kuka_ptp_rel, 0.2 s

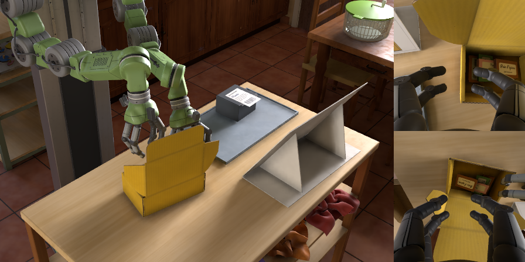R joints -16 9 77 27 44 -130 -38, 599 -63 206, 17 0 -99, -17 98 -3, 44, tips 19 -30 146, 18 30 146, -18 29 147, -18 -29 147. L joints -12 -28 84 44 19 -84 125, 586 112 100, 50 -2 -87, -3 -100 1, 46, tips 18 31 132, 18 -31 132, -18 -31 132, -18 31 132. Torso joints 748. Base. Camera 1579 -599 1068, -66 48 -59, 57 82 3

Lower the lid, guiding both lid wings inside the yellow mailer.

R: PTP_REL {A1 2.77, A2 1.38, A3 1.92, A4 -1.13, A5 5.57, A6 -4.81, A7 -6.79}
R: GRIP(42.2)
R: SET_thumb({thumb_x 0.0, thumb_y 1.9, thumb_z -0.2})
R: SET_index({index_x 0.0, index_y -0.9, index_z 0.2})
L: PTP_REL {A1 1.00, A2 0.25, A3 -0.18, A4 2.90, A5 3.11, A6 -5.63, A7 0.91}
L: GRIP(50.0)
SET_torso({t1 -1.9})
